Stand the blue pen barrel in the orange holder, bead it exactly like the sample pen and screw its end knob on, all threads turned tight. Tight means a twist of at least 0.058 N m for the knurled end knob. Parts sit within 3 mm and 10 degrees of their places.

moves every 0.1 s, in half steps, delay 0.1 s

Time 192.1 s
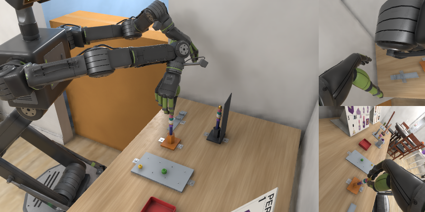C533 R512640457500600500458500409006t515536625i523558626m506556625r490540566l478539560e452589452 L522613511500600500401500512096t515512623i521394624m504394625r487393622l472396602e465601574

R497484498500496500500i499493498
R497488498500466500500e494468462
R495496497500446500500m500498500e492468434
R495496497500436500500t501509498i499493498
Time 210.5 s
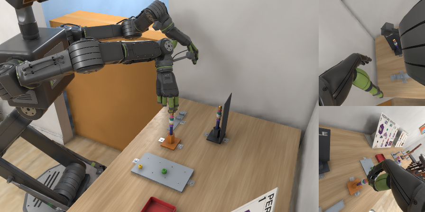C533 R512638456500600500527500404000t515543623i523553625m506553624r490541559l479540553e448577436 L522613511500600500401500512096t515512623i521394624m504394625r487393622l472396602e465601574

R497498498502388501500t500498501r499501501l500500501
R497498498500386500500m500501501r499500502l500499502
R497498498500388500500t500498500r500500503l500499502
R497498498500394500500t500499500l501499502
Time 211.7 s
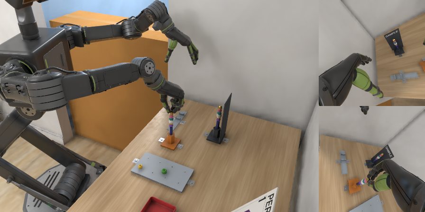C533 R512638456501600501593499536003t515537625i524556625m506556626r490541565l478540559e431583397 L522613511500600500401500512096t515512623i521394624m504394625r487393622l472396602e465601574

hold
R497498501500498500500
R498498503500488500500
R498500503500478500500
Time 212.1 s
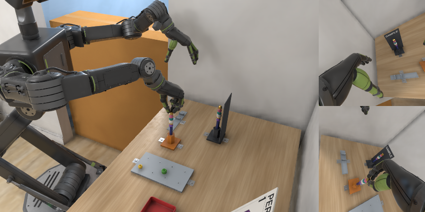C533 R512638456501600501593499537003t515537625i524556625m506556626r490540566l479539560e431583397 L522613511500600500401500512096t515512623i521394624m504394625r487393622l472396602e465601574

R497504501500480500500
R498506499500496500500
R497506501499532502500
R496504502499564502500
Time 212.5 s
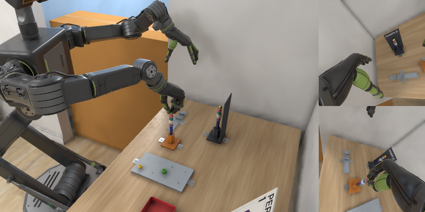C533 R512639456501600501590499543003t515537625i524556625m506556626r490540566l479539560e432585396 L522613511500600500401500512096t515512623i521394624m504394625r487393622l472396602e465601574

R498504503500582500500
R501504503500592500500t500501500m500499499e526472550
R499502502500600500500
R500502500498610499500
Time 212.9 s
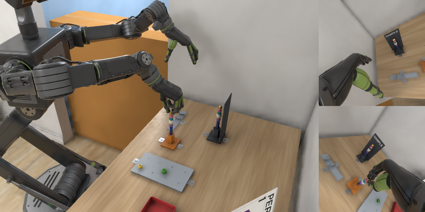C533 R512639456500600501599500484004t515537625i524556625m506556625r490540566l479539560e434579403 L522613511500600500401500512096t515512623i521394624m504394625r487393622l472396602e465601574

R499502502498616499500
R498504503498616499500t501501499
R498504503498616499500
R496504502498616499500
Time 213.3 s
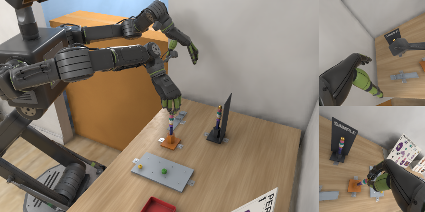C533 R512639456501600501554500416004t514537624i524556625m506557625r490540566l479539560e443576421 L522613511500600500401500512096t515512623i521394624m504394625r487393622l472396602e465601574

R495504504498610499500t501502500m500498500
R495504504500594500500
R496504502500578500500
R496504499499570502500
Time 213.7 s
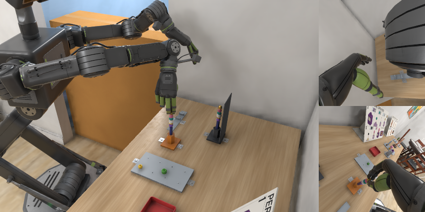C533 R512639457501600500483500401004t515537625i524556625m506556625r490540566l479539560e450583441 L522613511500600500401500512096t515512623i521394624m504394625r487393622l472396602e465601574

R496500499499550502500t501502499e502530574
R496494499498524499500
R498492499499488497500
R495494497500458500500t501502500
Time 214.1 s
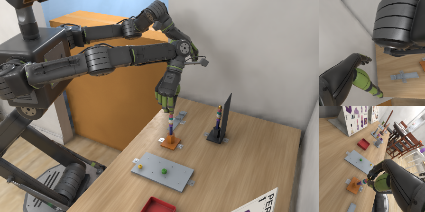C533 R512639457500600499457499410003t515538624i524556626m506556626r490540566l479539560e452588454 L522613512500600500401500512096t515512623i521394624m504394625r487393622l472396602e465601574

R495494497500442500500e491464436
R497494498500430500500
R499496497500410500500m500501500
R498496496500394500500t499499500
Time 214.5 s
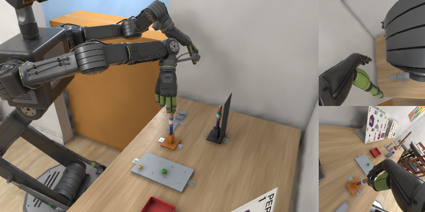C533 R512638457500600499502499400001t516539624i524556626m506555625r490540566l479539560e450580442 L522613511500600500401500512096t515512623i521394624m504394625r487393622l472396602e465601575

R498496496500388500500
R498496496501386503500
R497498498501386503500
R496498499502388501500
